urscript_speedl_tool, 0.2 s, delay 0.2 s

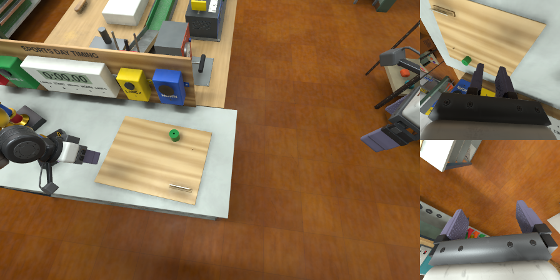R 357 333 184, -5 100 7, 74 -1 68, 94. L -379 565 201, 38 92 13, -91 34 22, 26. Base. Camera 1627, 0 91 42, 100 0 0

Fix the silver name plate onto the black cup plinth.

speedl(in_tool([0.000, 0.000, 0.000, 0.00, 0.00, 0.00]), a=5) # right
rq_move(0) # right
speedl(in_tool([0.073, -0.094, 0.160, 0.28, 0.39, -1.83]), a=5) # left
rq_move(184) # left
set_base([0.000, 0.000, 0.00])
